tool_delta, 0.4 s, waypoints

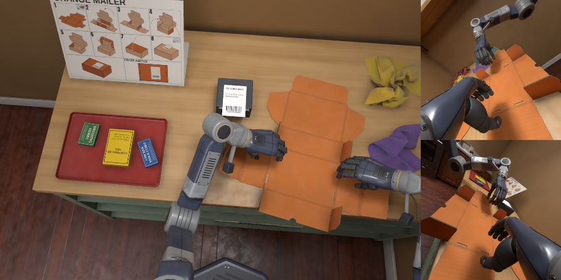R 431 1005 240, -21 97 12, -85 -24 46, 50, tips 15 15 125, 21 79 125, 4 80 125, -12 80 122, -28 82 109. L 183 1005 314, 24 97 -2, -97 24 8, 50, tips 15 -14 124, 21 -80 125, 4 -80 125, -12 -80 122, -27 -83 109. Base. Camera 1941, 0 94 35, 100 -1 0

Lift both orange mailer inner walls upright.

R491430469479498504482t500507500i500490500m500490500r500490500l500490500 L493563471521501503483t500492500i500509500m500509500r500509500l500510500 B500500500
